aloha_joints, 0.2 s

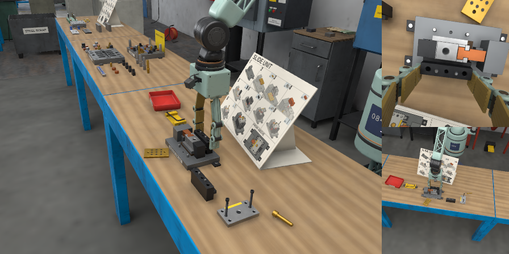R joints 10 50 93 0 36 -9, 860 -145 63, 0 0 -100, 0 -100 0, 95. Torso joints 165. Camera 1316 643 580, -40 -79 -47, -90 44 1
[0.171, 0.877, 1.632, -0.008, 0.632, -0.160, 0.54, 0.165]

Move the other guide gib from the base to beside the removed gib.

[0.170, 0.859, 1.628, -0.011, 0.654, -0.157, 0.49, 0.165]
